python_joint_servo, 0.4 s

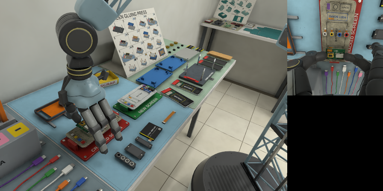R joints 1 63 15 78 -20 42 -120, 844 105 861, 0 0 -100, -78 63 0, 43, tips 0 -34 158, 30 106 171, 0 32 160, -30 105 171. Torso joints 623. Camera 740 554 1285, -12 -82 -56, -99 7 10
arm.servo_j([0.024, 1.095, 0.257, 1.362, -0.347, 0.729, -2.102])
arm.gripper.move(0.043)
arm.move_thumb(0.000, -0.034, 0.158)
arm.move_index(0.030, 0.106, 0.171)
arm.move_middle(0.000, 0.032, 0.160)
arm.move_ring(-0.030, 0.105, 0.171)
torso.move(0.623)

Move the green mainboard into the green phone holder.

arm.servo_j([0.102, 1.013, 0.255, 1.534, -0.364, 0.644, -2.129])
arm.gripper.move(0.028)
arm.move_thumb(0.000, -0.031, 0.157)
arm.move_middle(0.000, 0.028, 0.159)
arm.move_ring(-0.030, 0.106, 0.171)
